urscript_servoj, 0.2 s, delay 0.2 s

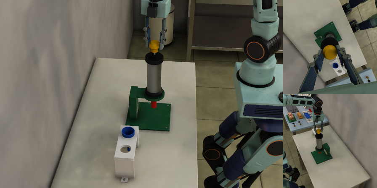R joints 37 5 41 104 -4 71 110, 433 10 377, 1 0 -100, -96 26 -1, 41. Torso joints 364. Base. Camera 363 1309 1133, 7 -79 -61, -100 -9 0
servoj([0.6456, 0.0946, 0.7144, 1.8220, -0.0638, 1.2418, 1.9256])
rq_move(179)
set_torso([0.364])
set_base([0.000, 0.000, 0.0000])

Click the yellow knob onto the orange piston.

servoj([0.7034, 0.1303, 0.7915, 1.8477, -0.0974, 1.2053, 1.9578])
rq_move(210)
set_torso([0.363])
set_base([0.000, 0.000, -0.0001])
